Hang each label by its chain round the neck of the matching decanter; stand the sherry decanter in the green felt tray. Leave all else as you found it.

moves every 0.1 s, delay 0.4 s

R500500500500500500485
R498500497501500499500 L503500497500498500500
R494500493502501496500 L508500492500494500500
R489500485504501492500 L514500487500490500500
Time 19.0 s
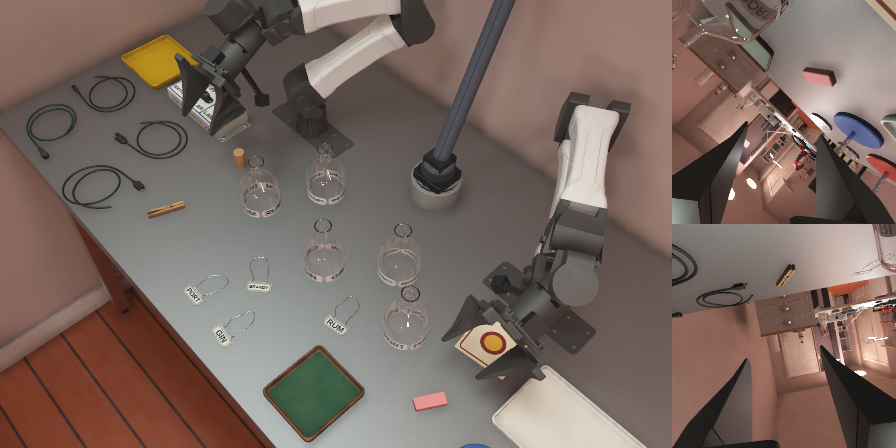C552 R436715483437539433573501432075 L548724365427544447568556453075

R484499477506501490500 L520500482500486500500
R483499468508501488500 L520500483500486500500
R484501461510502485500 L517500487500488500500
R487505454512502484500 L511500492
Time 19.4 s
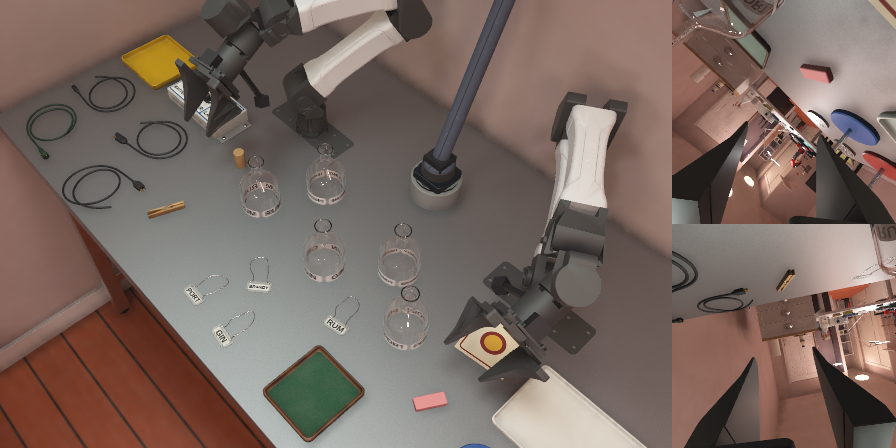C552 R434717481440545435573498432060 L550724363431544443571556457075

R490506449513501485500 L506501495501495501500
R494506446513501486500 L503501498
R496507445512502487500
R500510444512502487500
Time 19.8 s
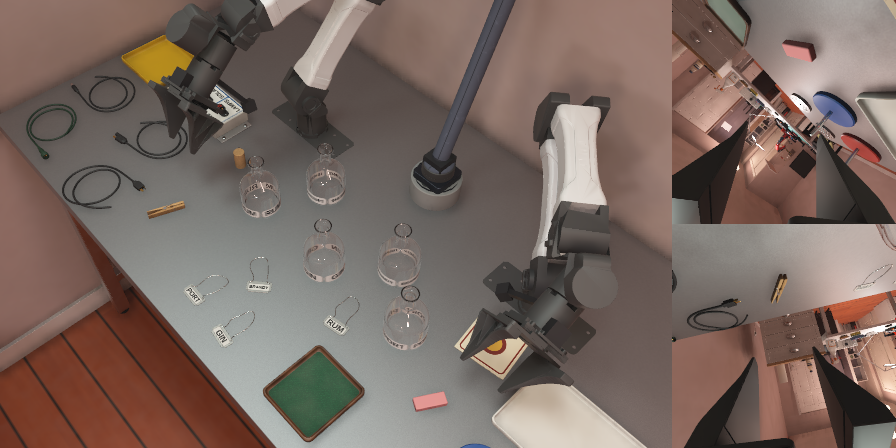C552 R428718467448563443570494429060 L556724358439544434576555466075

R503513445512502488500
R507517446512502490500
R511521448511502492500
R515526451511501493500
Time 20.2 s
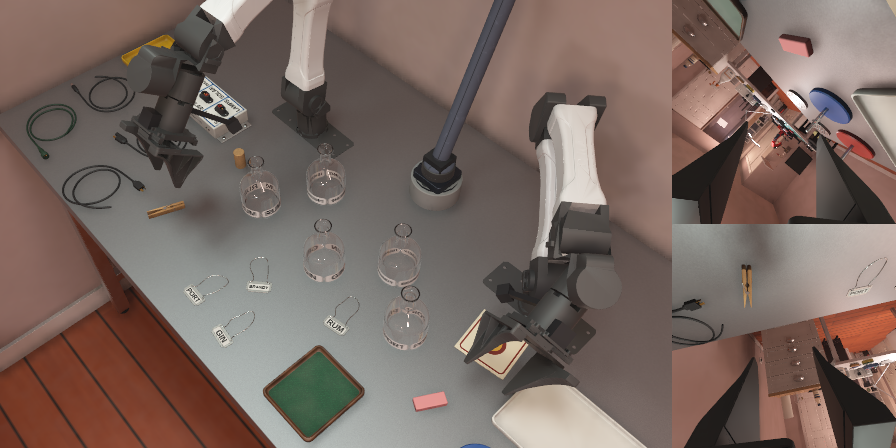C552 R426720446458578454568494427060 L557724357440544433576556468075

R518530454510501494500
R520533458509501495500
R520533464508501496500
R517529473506501497500
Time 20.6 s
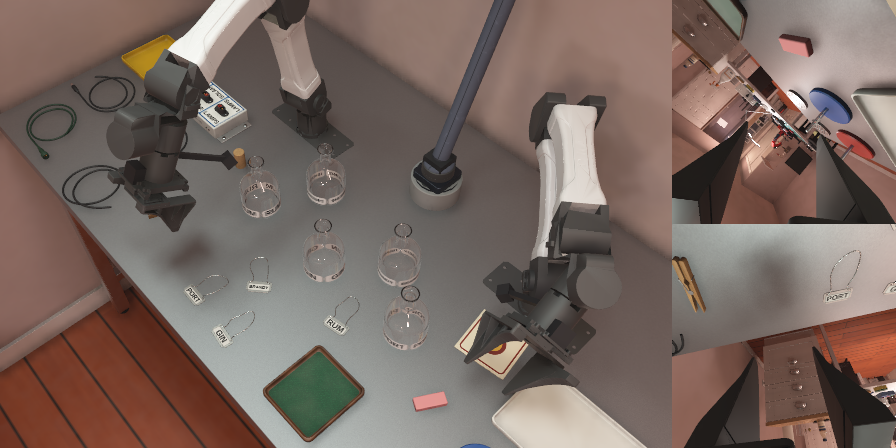C552 R429727427465587466566496425060 L557724357440544433576556468075

R513522481
R509515490503500499500
R504508495
hold
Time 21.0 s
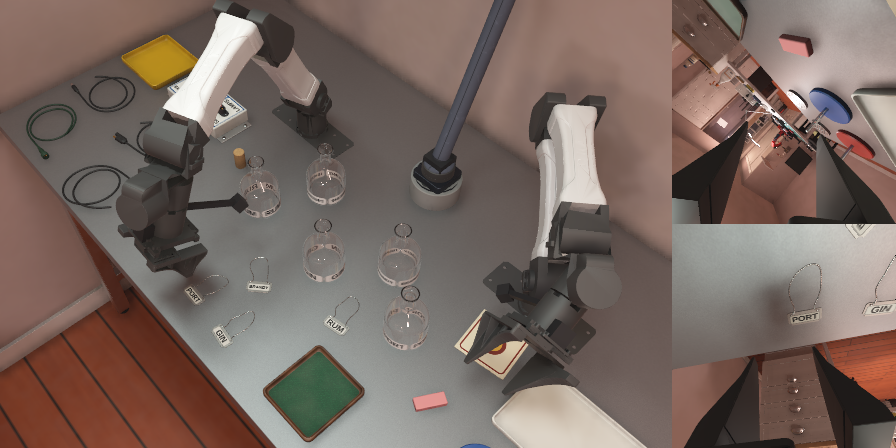C552 R435738413470591473565499424060 L557724357440544433576556468075

hold
R501505499
R502513498501502500500
R504521496500503500500
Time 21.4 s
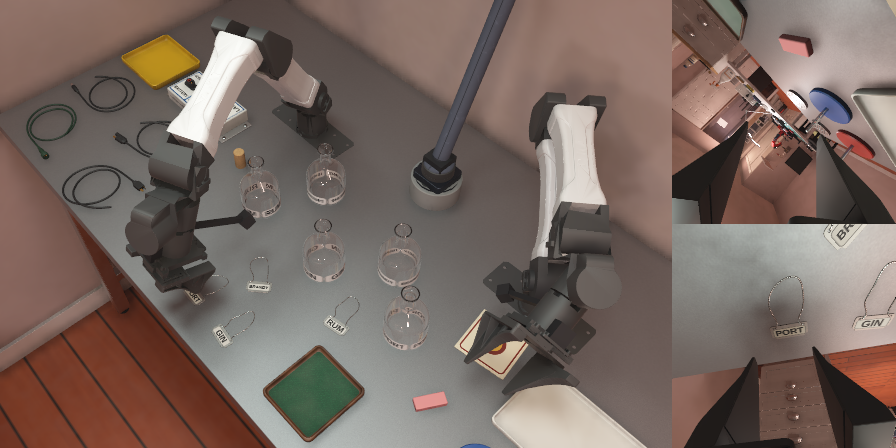C552 R437741410471592475565500424060 L557724357440544433576556468075

R504526496
R504526498500502500500
R502523500
R502519501
R502517501
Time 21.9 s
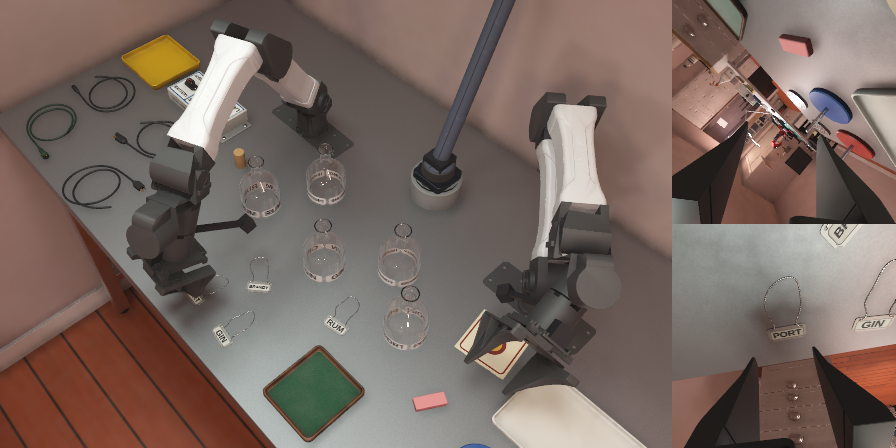C552 R438744409470592474563499423060 L557724357440544433576556468075

R502516501
R501517502
R501519502501501500494
hold
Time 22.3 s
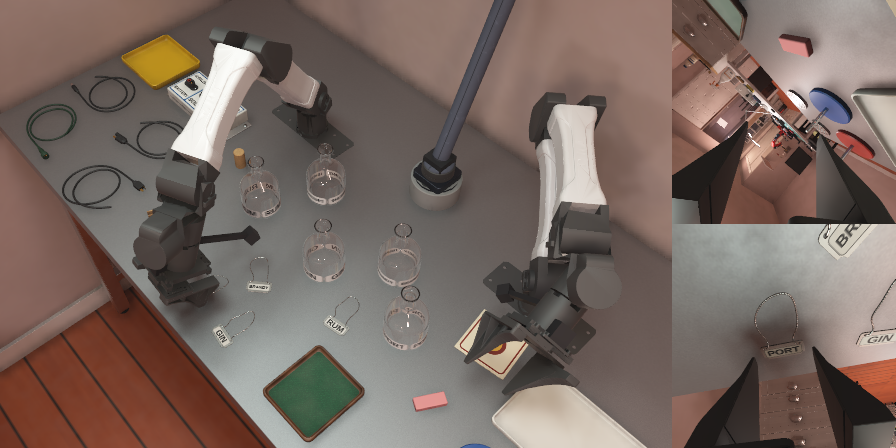C552 R439750408470592473563498422060 L557724357440544433576556468075

R501520503502500501494
R501520503
R501520504503501500494
hold
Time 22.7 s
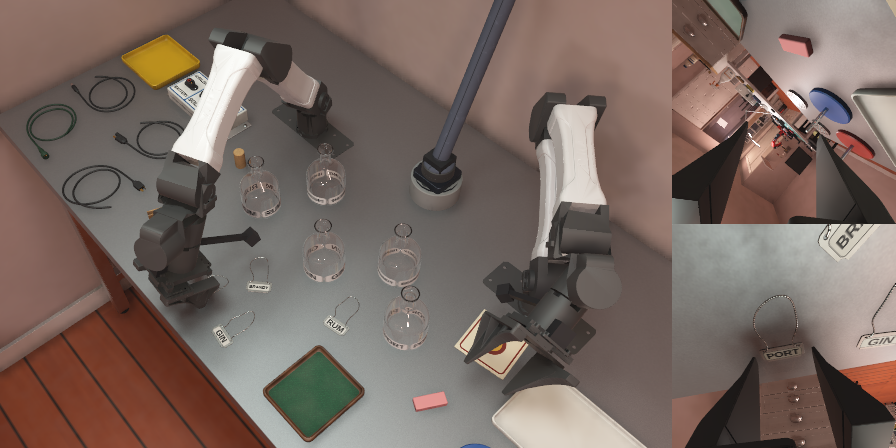C552 R439750408470591472563497422054 L557724357440544433576556468075

R502520505504500499494
R502520505504500499500
R503520505504500499494
hold
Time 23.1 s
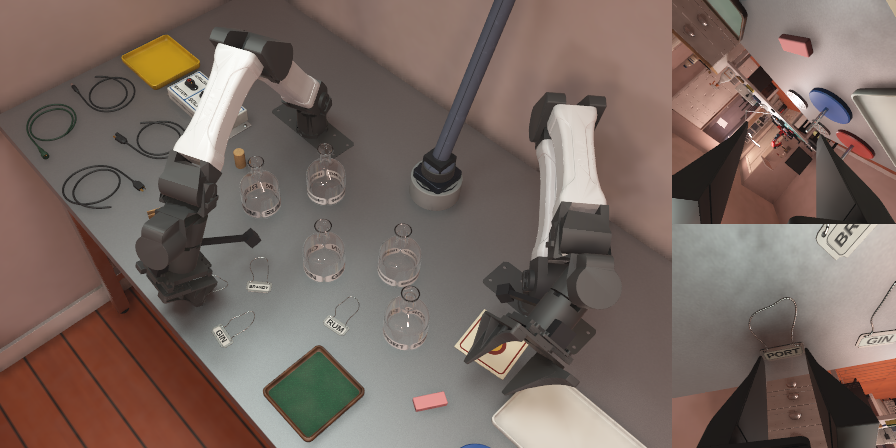C552 R438750407469591472562497422044 L557724357440544433576556468075

hold
hold
R507505499503498499500
R512490491502496501500
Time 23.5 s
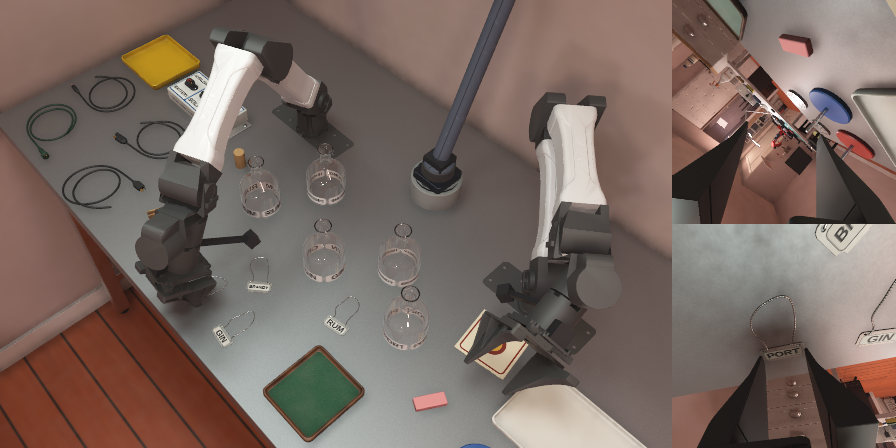C552 R438750407468590471562497422044 L557724357440544433576556468075

R522476483501493502500
R530466477499490503500
R538461476498488503500
R544459479498487503500
R548460482497487503500
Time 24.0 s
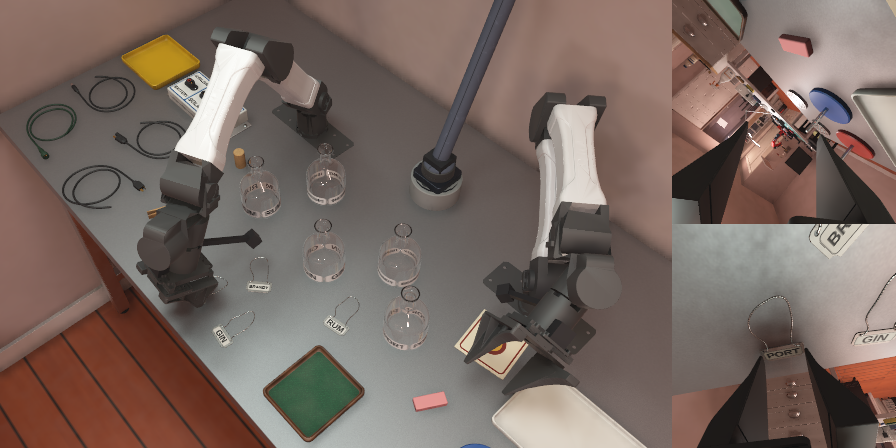C552 R441747405469590471565498424044 L557724357440544433576556468075

R550461485497487502500
R553462489497486502500
R554461491496486503500
R556464494496486503500
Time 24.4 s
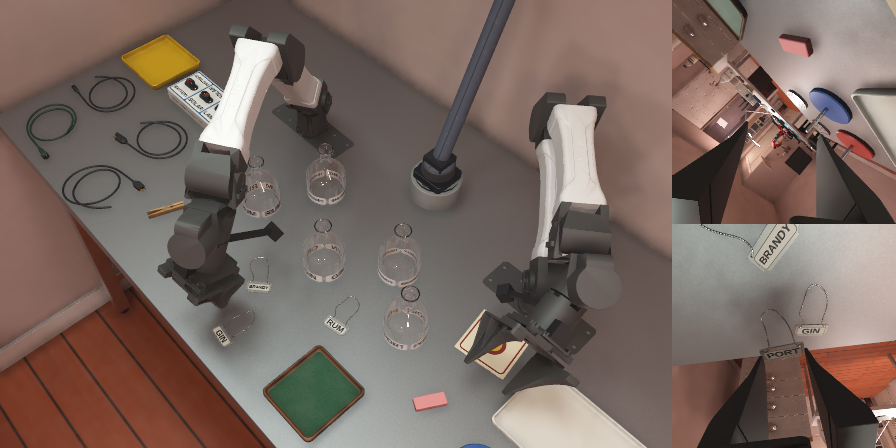C552 R456734397471589465575498434044 L557724357440544433576556468075

R556466497496486502500
R556467500496486502500
R556469503496486502500
R556473505496485502500
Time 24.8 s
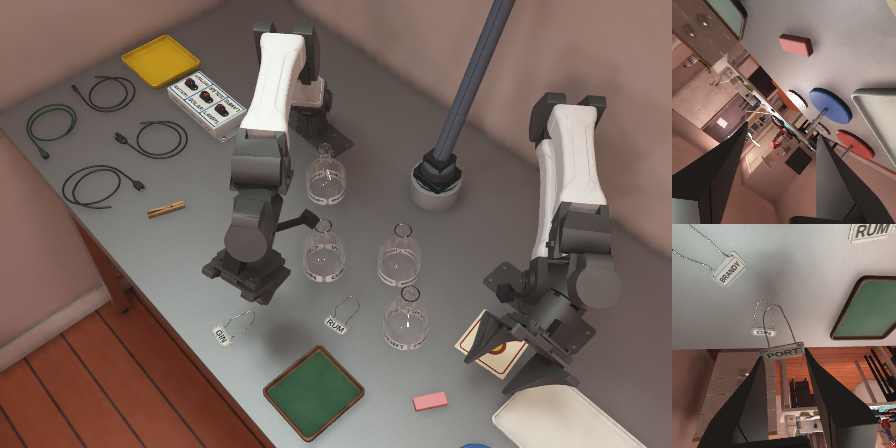C552 R476725393477588459585498448044 L557724357440544433576556468075

R557477506497485502500
R557477506497485502500
R557475505497485501500
R554481502497485501500
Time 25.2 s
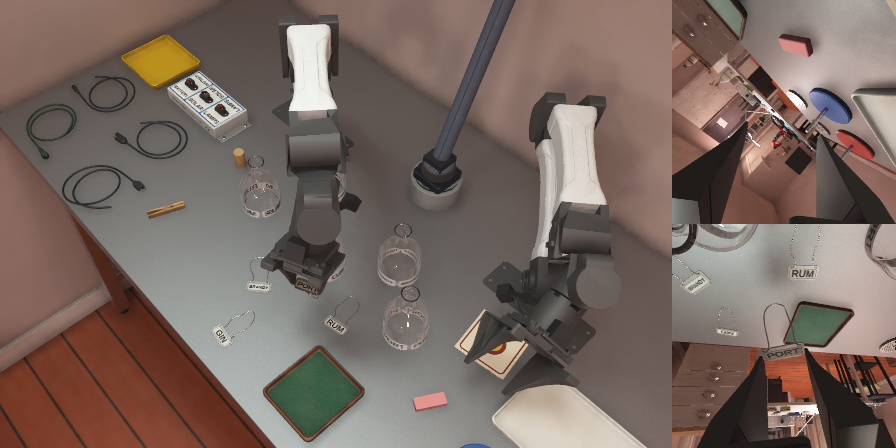C552 R497717393483587453593498464044 L557724357440544433576556468075

R550491501499485501500
R539501500501488501500
R530505499502491501500
R518504500
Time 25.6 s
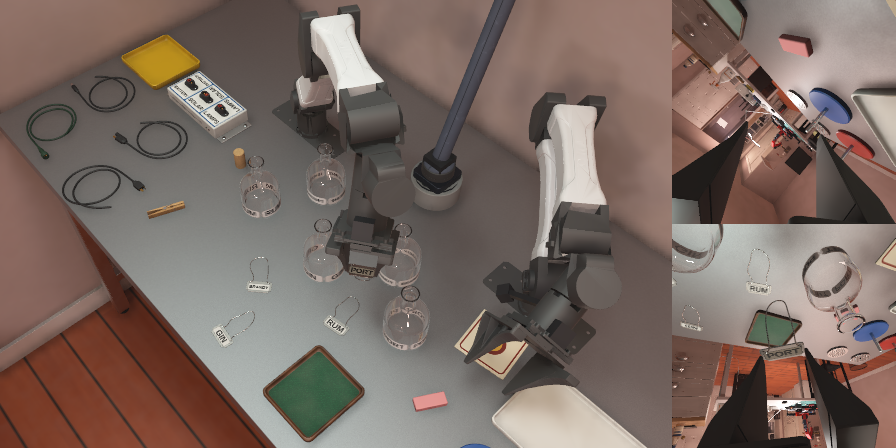C552 R519708395493584447598497482044 L557724357440544433576556468075

R509502500501497500500
R504501501
hold
hold
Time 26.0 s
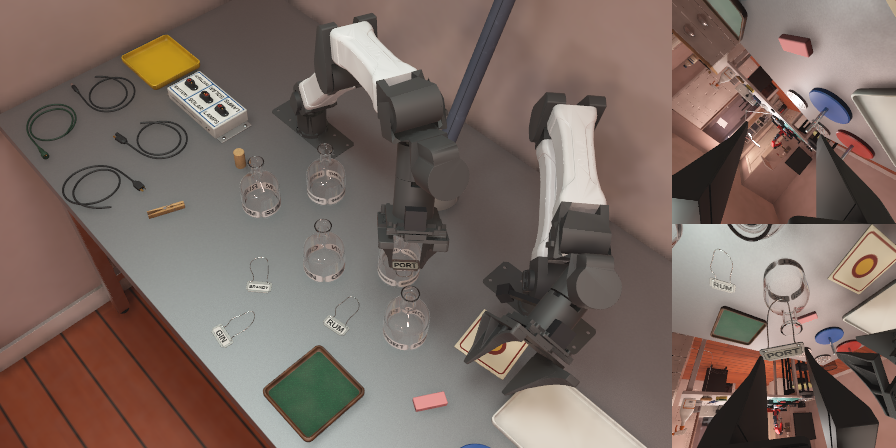C552 R532707395499584446600498495044 L557724357440544433576556468075

hold
hold
R501508493500499499500
R500513485499500499500
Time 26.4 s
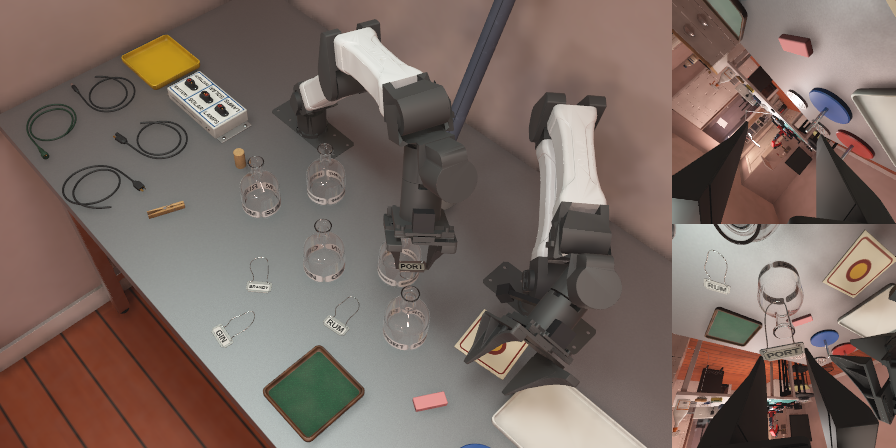C552 R533706395500584446600498496044 L557724357440544433576556468075

R501517477497500499500
R498517472496501500500
R497514468493501500500
R497512468492501501500
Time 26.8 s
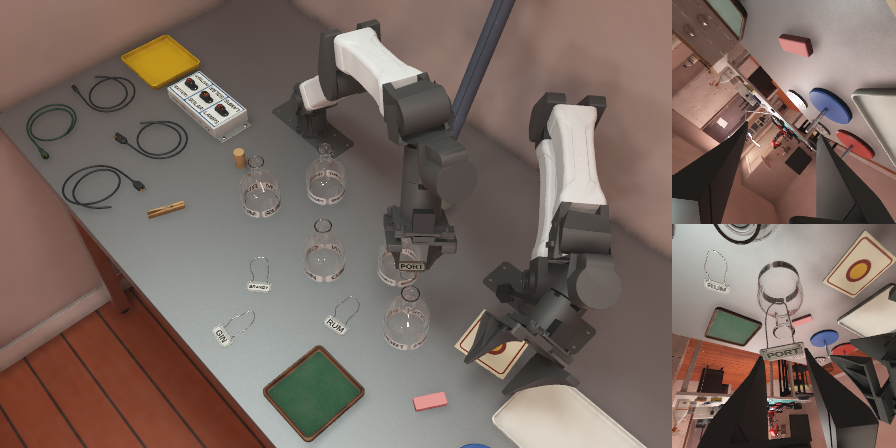C552 R533707393500584445600497496044 L557724357440544433576556468075

R498520475496500501500
R499534483502499501500
R499540489505499500500
R499538493506500500500
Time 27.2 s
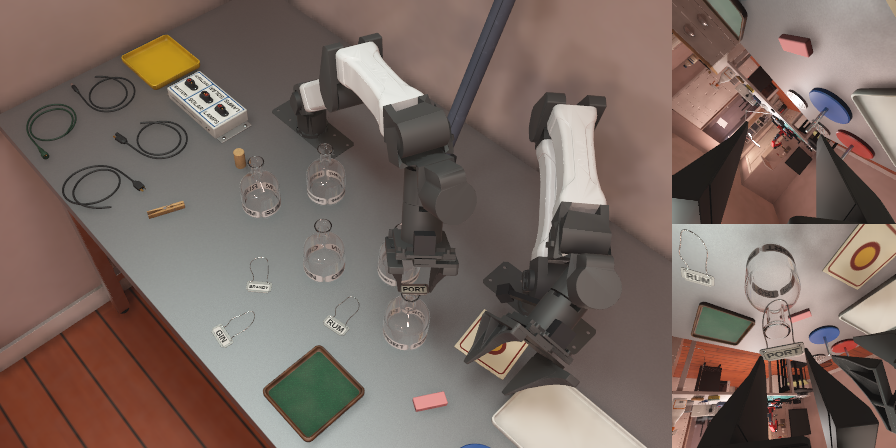C552 R533712384500580440600496495044 L557724357440544433576556468075

R499532496505500500500
R499527496504500500500
R499519497
hold
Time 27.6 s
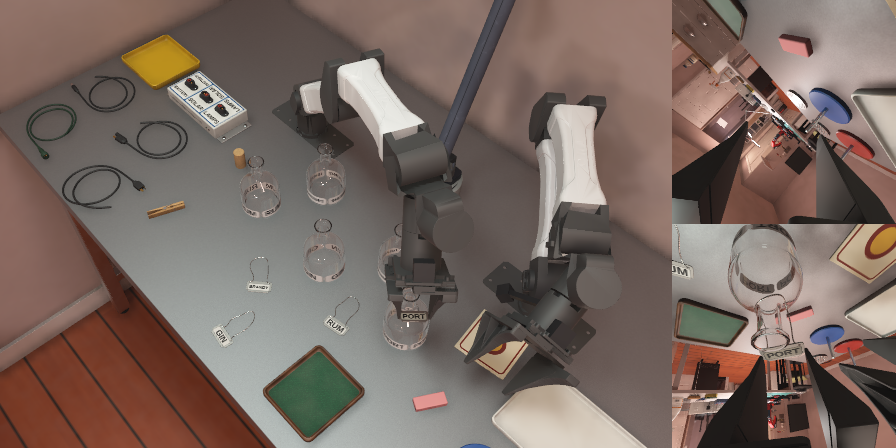C552 R533721379501580441600496496044 L557724357440544433576556468075

R499512499
hold
R499509499502500500516
hold
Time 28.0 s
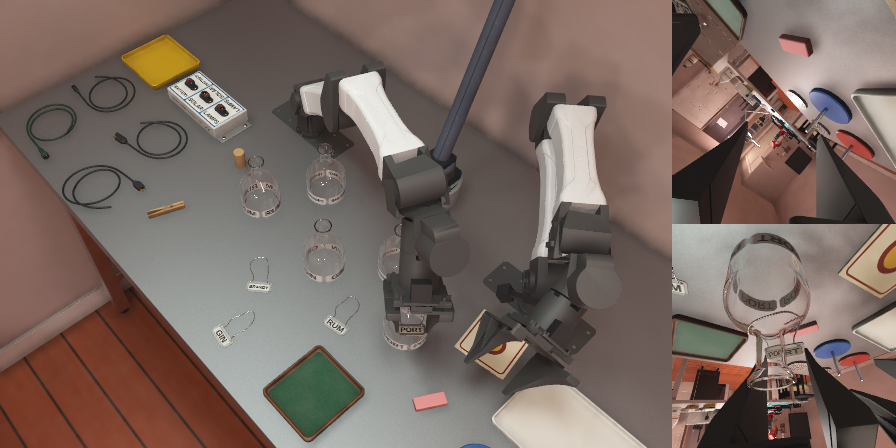C552 R533727378501582443600496496044 L557724357440544433576556468075

hold
R499505499
hold
hold
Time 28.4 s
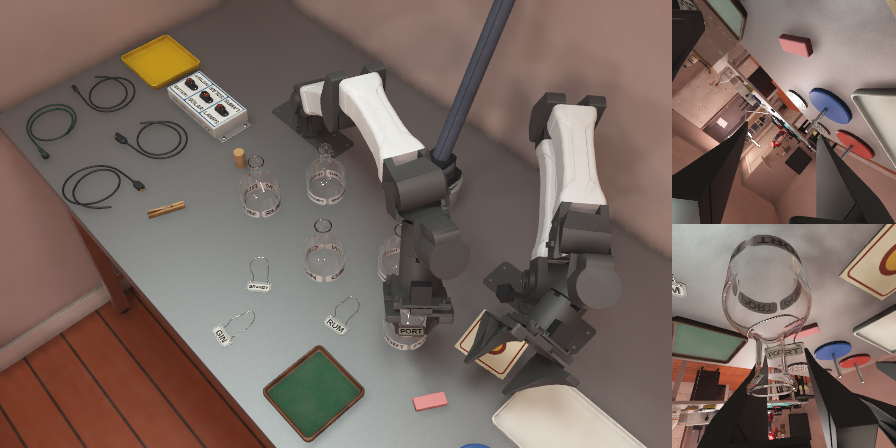C552 R533728378500583444600497496055 L557724357440544433576556468075

R498490497498500500500
R495474496494501501500
R490461496492504500500
R483455498491508499500
R476461502494512498500
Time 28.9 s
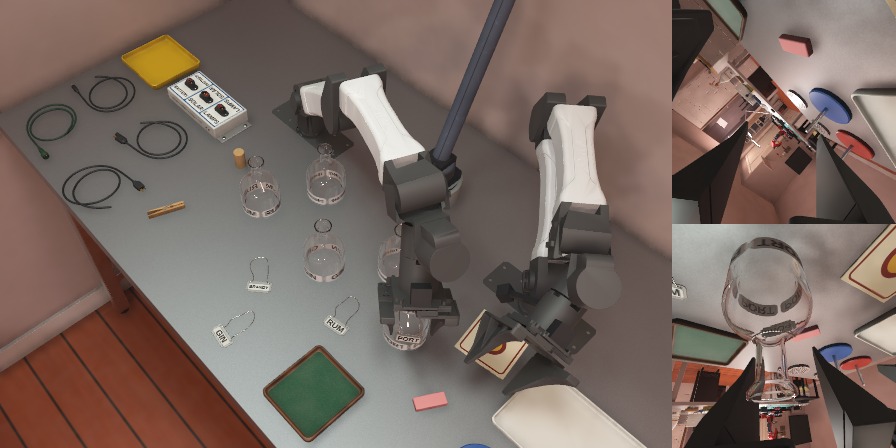C552 R533727378500582443600497496060 L557724357440544433576556468075

R467475506499516498500
R462499507505518498500
R462516506507518498500
R464525503508517497500
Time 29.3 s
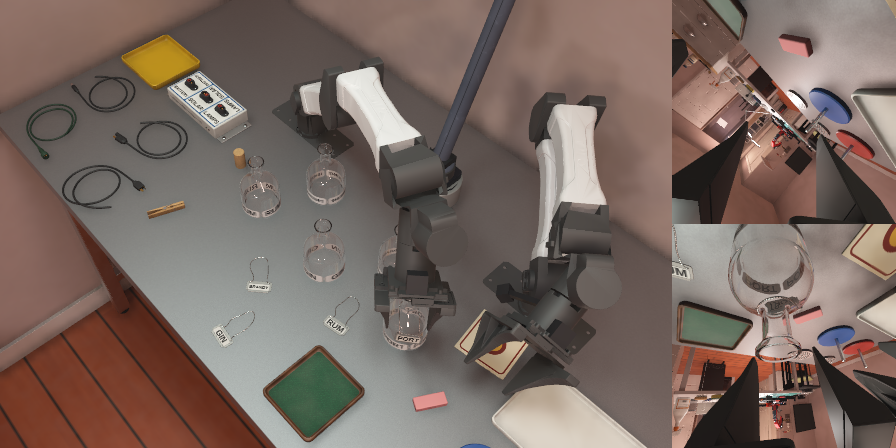C552 R529718377496579438599496488060 L557724357440544433576556468075

R466533505510517496500
R468538509512516496500
R472541513514515495500
R478542519516514494500
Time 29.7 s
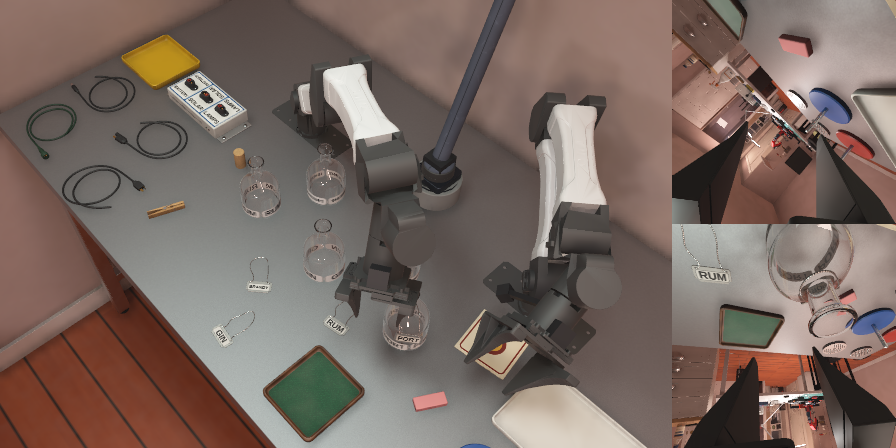C552 R516722379486583446594494467060 L557724357440544433576556468075

R483539524516513493500
R489528526515510493500
R494518526513508493500
R498508521509506494500
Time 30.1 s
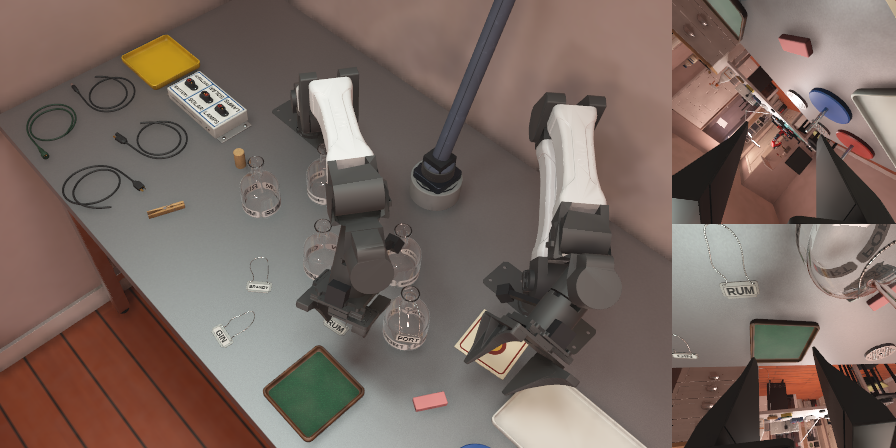C552 R506732382483590460586494449060 L557724357440544433576556468075

R499506517507505495500
R499499511
R499493505
hold
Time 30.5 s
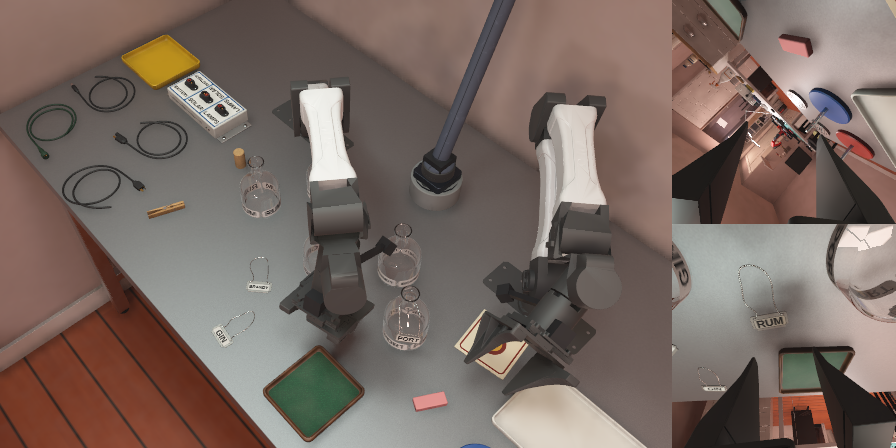C552 R503740390487596476579495439060 L557724357440544433576556468075

hold
R498501499499500498500
R497510499499499498500
R497513498
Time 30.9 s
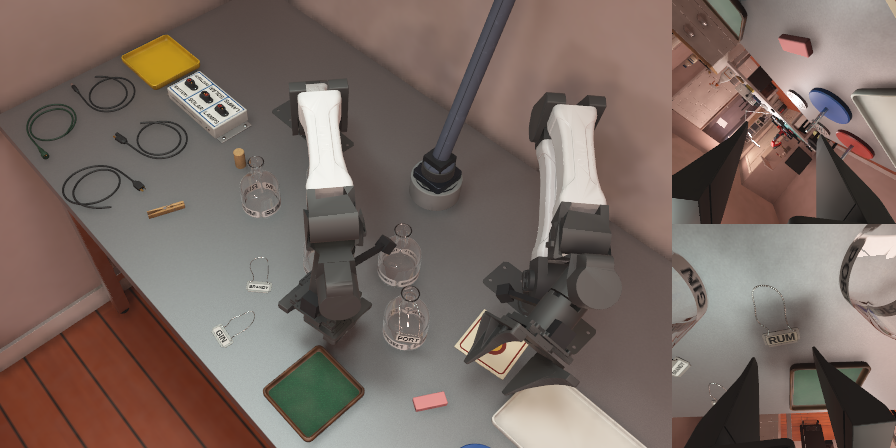C552 R503742392489597480578497438060 L557724357440544433576556468075

R498510498
R499505498
R500503498
R500502499
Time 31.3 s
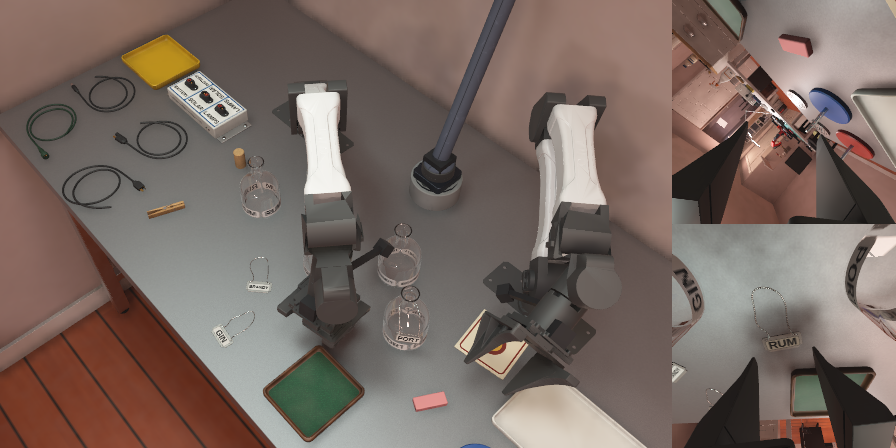C552 R502747392490598481579496438060 L557724357440544433576556468075

R499503499
R499507499
R500509499499500499494
R500509499
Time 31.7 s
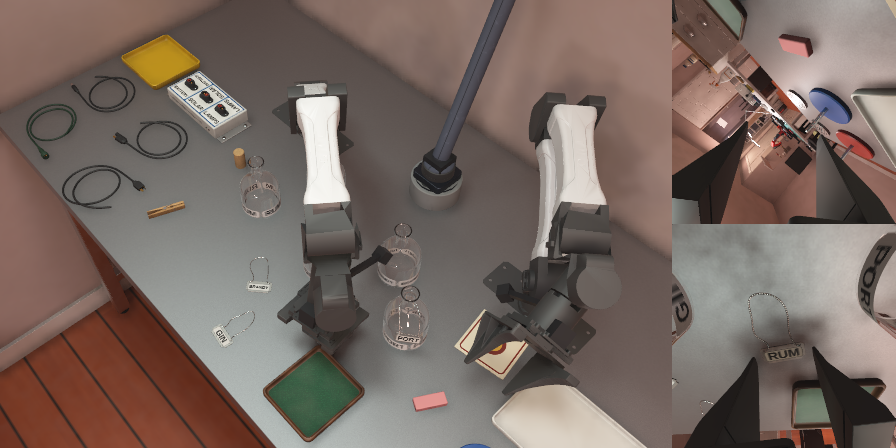C552 R503749392490598481579496438060 L557724357440544433576556468075

hold
R500509499500500499494
R500509499
R500509499500500499494
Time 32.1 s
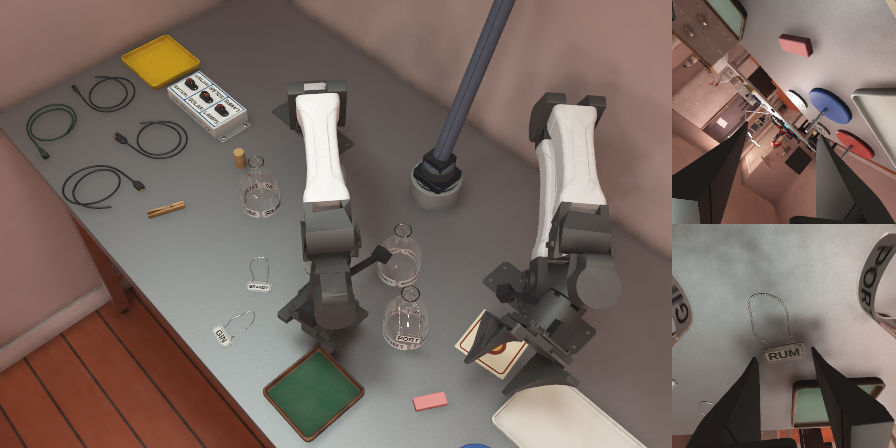C552 R503750392490597479579495438054 L557724357440544433576556468075

hold
R501509499500500499494
hold
R500509499500500499494
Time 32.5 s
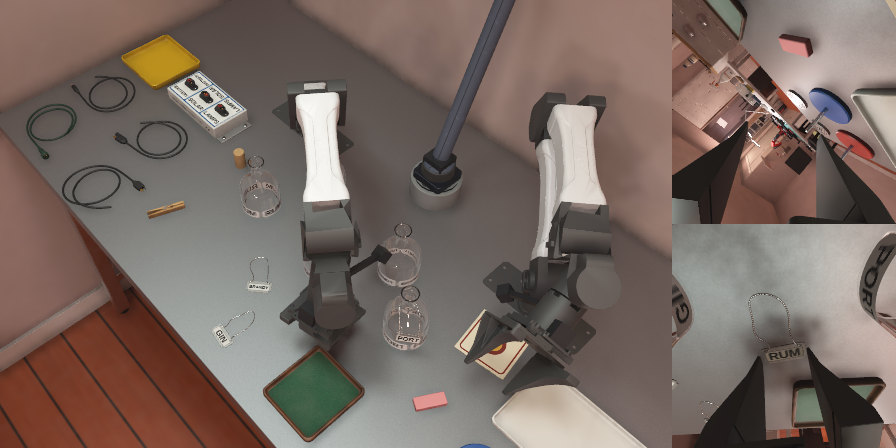C552 R502750392490597479579495438044 L557724357440544433576556468075

R500509499
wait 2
R497493500
R493477501499499499500
R488460504498499500500
R483448507
R480439513496499500500
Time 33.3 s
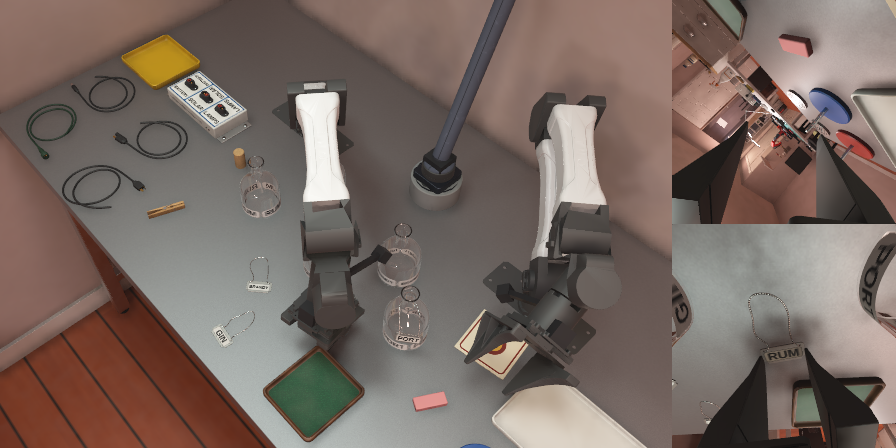C552 R502749393490597480579495438044 L557724357440544433576556468075

R479436519496498500500
R479439525496497500500
R479445531
R480453537498498500500
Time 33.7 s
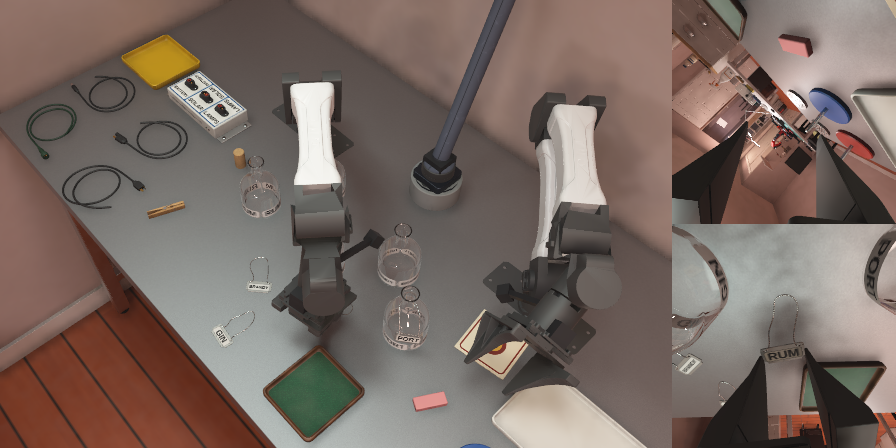C552 R497737397489598481579497439044 L557724357440544433576556468075

R480459544499498500500
R481466548499497501500
R482470550499497501500
R484475552498497501500
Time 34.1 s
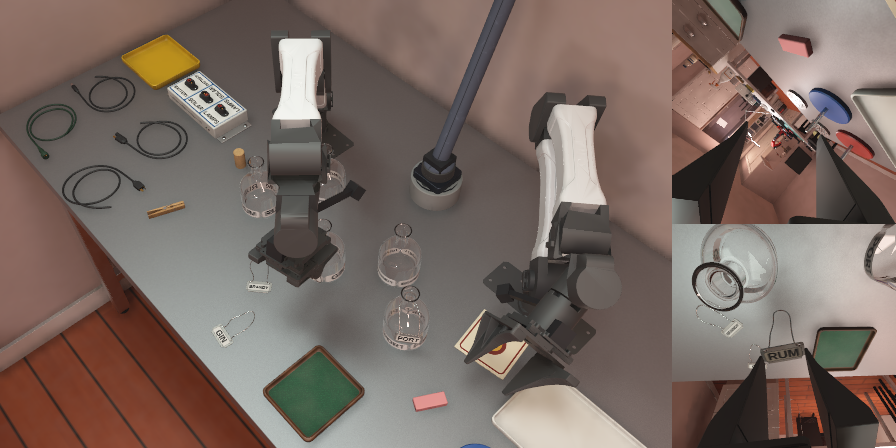C552 R489718406489597477581495441044 L557724357440544433576556468075

R484479553497497500500
R485485555497497501500
R485490556497497501500
R486496555498497501500
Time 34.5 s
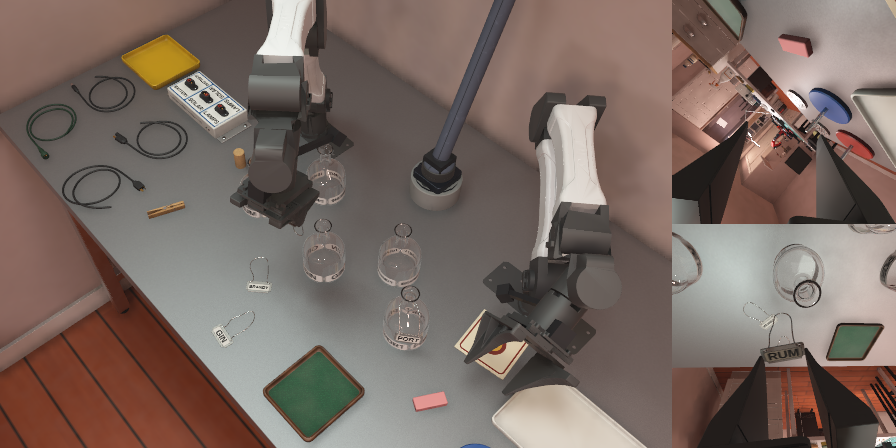C552 R482707424488596476583496444044 L557724357440544433576556468075

R484501554498497501500
R483504550498497502500
R483505543497497502500
R484504531
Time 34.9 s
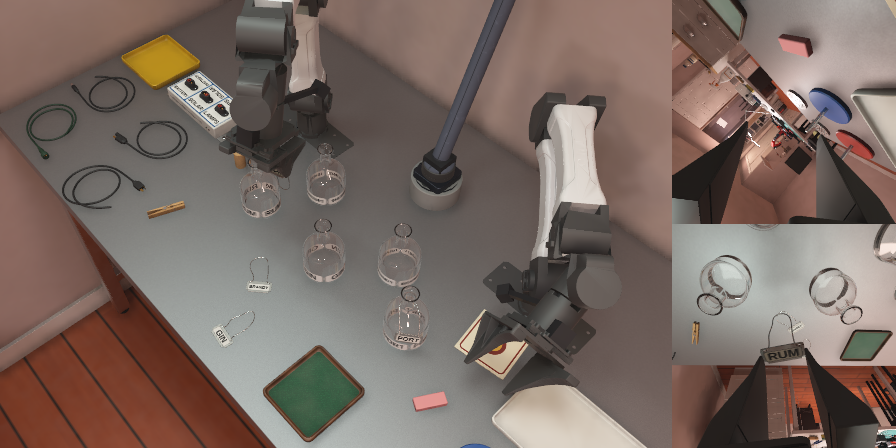C552 R476703444488596473585496447044 L557724357440544433576556468075

R486503521498498501500
R492501509
hold
R499500501
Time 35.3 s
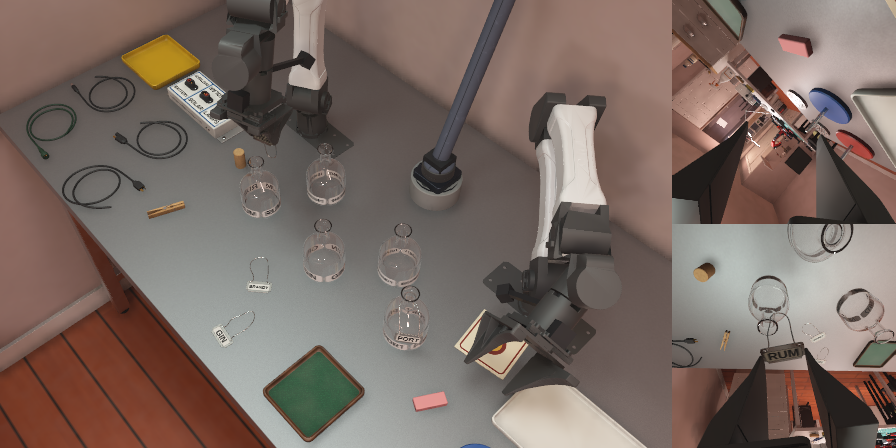C552 R469704461486595471586497449044 L557724357440544433576556468075

hold
hold
hold
hold
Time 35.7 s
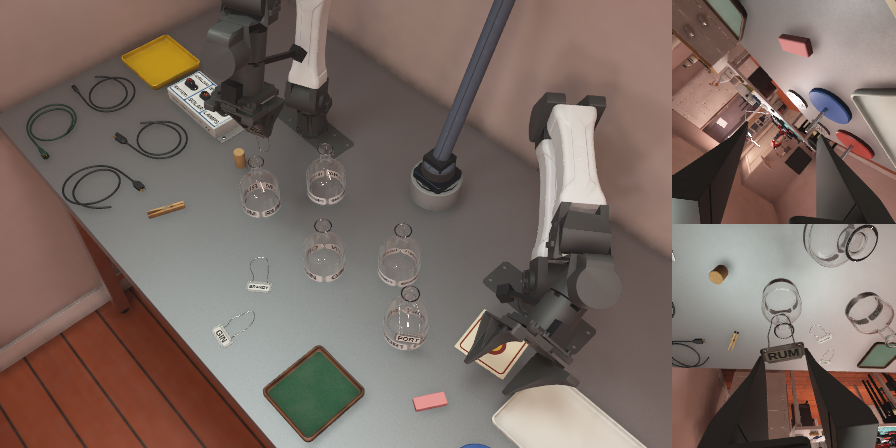C552 R467704464486595471587498450044 L557724357440544433576556468075

R499508497500499500500
R498515494501500500500
R495523491502500500500
R492527488
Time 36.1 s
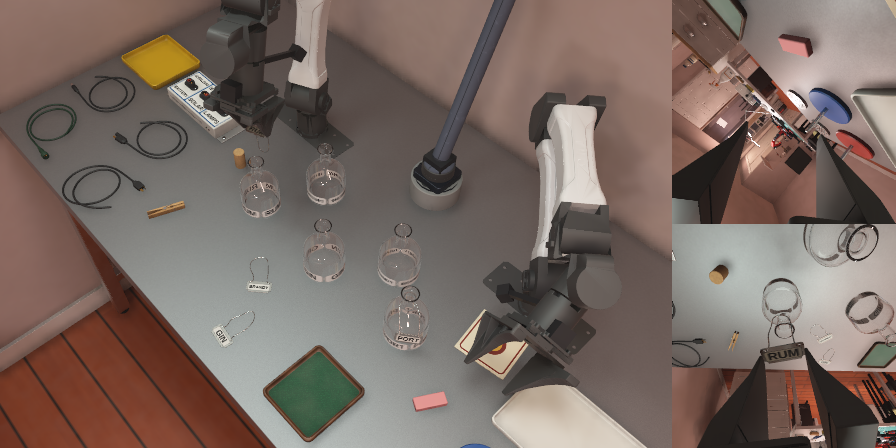C552 R467704464486595471587498450044 L557724357440544433576556468075

R490522481
R487513475500500500500
R486509473
R486508474
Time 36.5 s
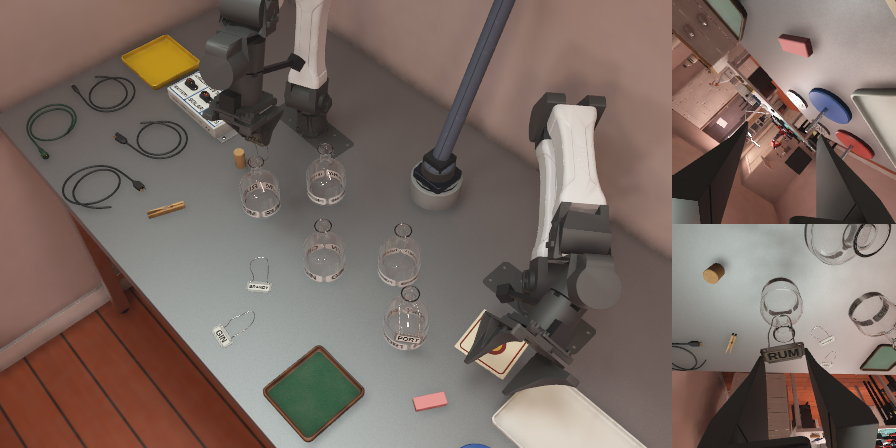C552 R466711461486595472587498450044 L557724357440544433576556468075

R488515480499499500500
R491523486
R495529492500500500500
R499533497
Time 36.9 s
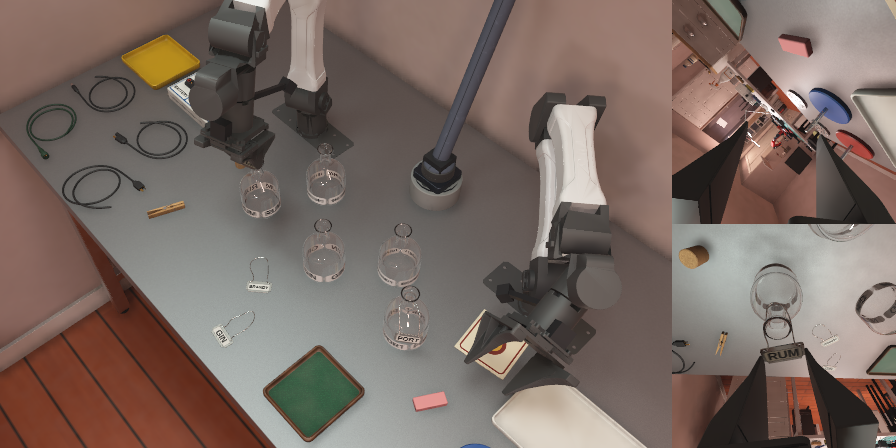C552 R462716453486595473586498450044 L557724357440544433576556468075

R500530500
R500524500
R500515500
hold
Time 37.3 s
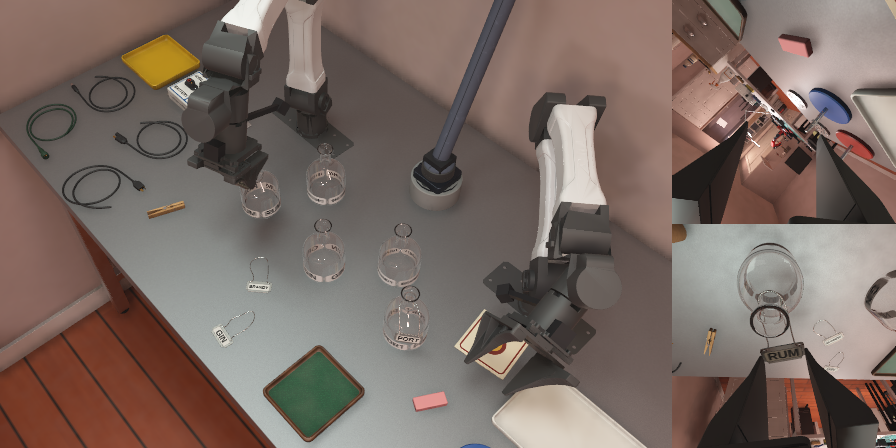C552 R460724449486595472587498450044 L557724357440544433576556468075

hold
hold
R500504501501500499516
hold
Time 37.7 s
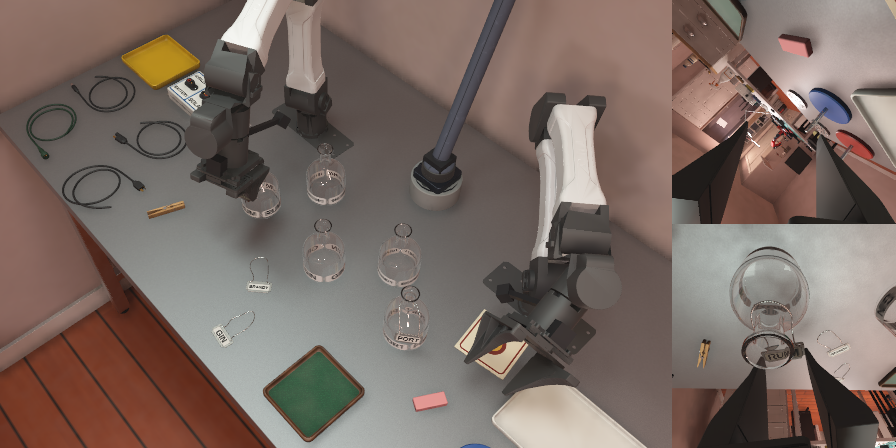C552 R460729449486595472587498450044 L557724357440544433576556468075

hold
hold
hold
hold
hold
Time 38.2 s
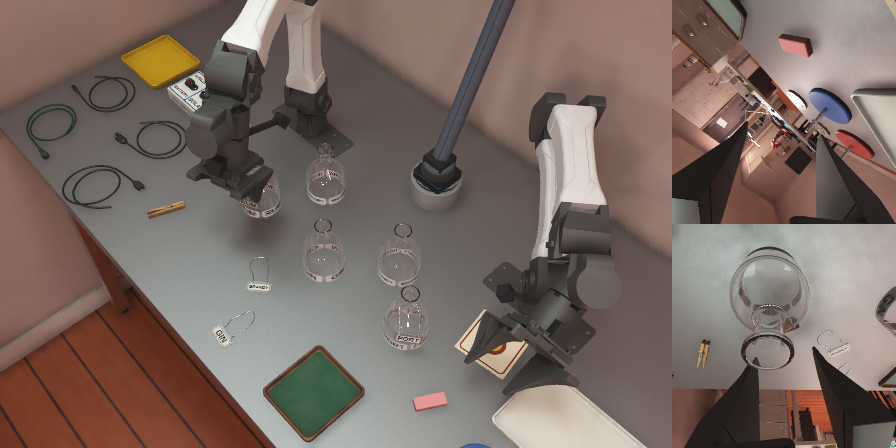C552 R460730449486595472587498450060 L557724357440544433576556468075

R499493497
R498482492501499500500
R498471479500495500500
R499469466498491501500
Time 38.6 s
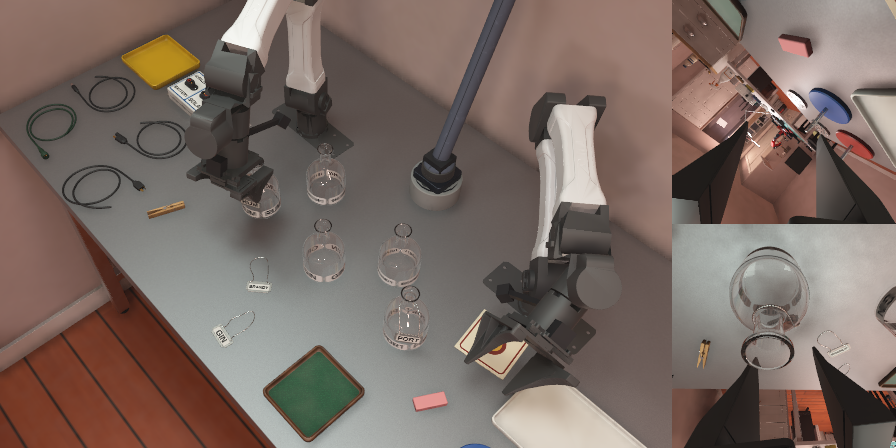C552 R460730449486595472587498450060 L557724357440544433576556468075

R505488454496487501500
R510511449496484501500
R515530449497482501500
R517537450497482501500
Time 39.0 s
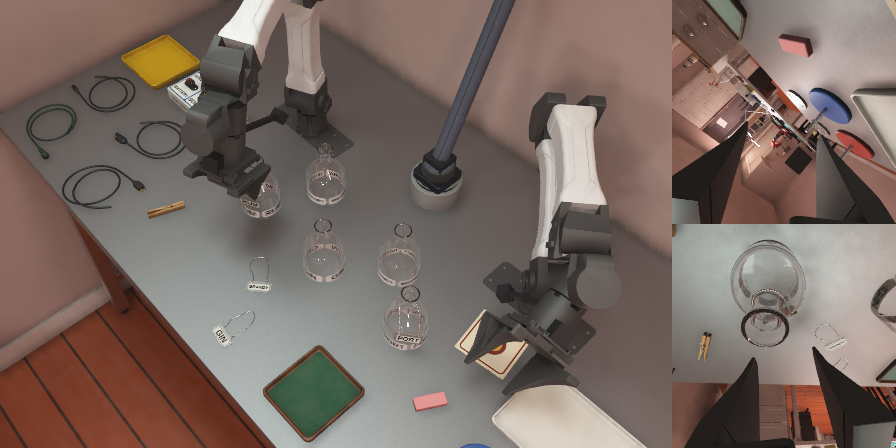C552 R459723444487595472588498453060 L557724357440544433576556468075

R518537455496484501500
R518534460496486500500
R515528469497489500500
R511522479499492500500
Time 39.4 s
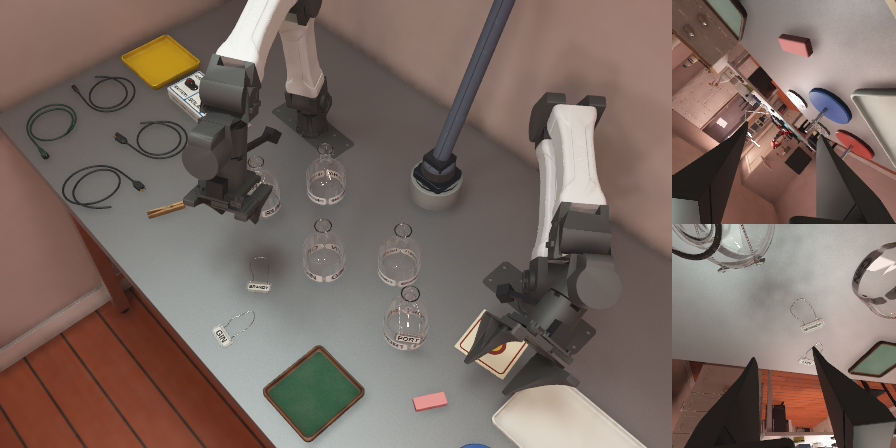C552 R462728427491594466596499471060 L557724357440544433576556468075

R506513487
hold
hold
hold
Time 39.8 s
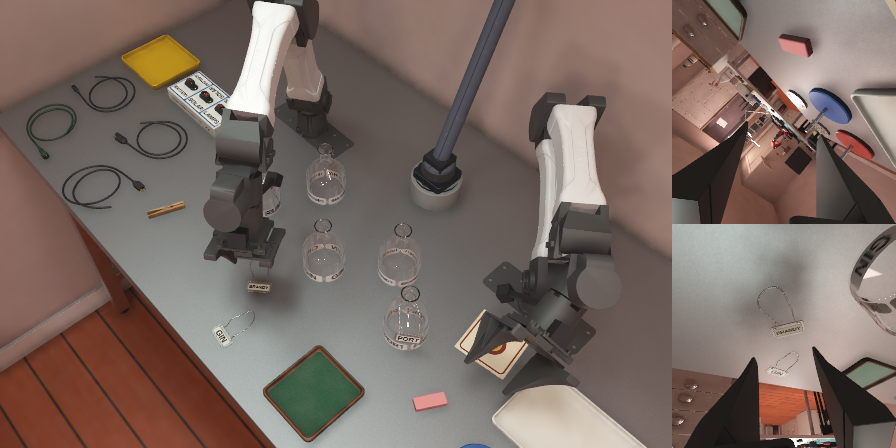C552 R468739414496592462599498486060 L557724357440544433576556468075

R503510496
R504519496500498500500
R504525498
R504524500501498499500
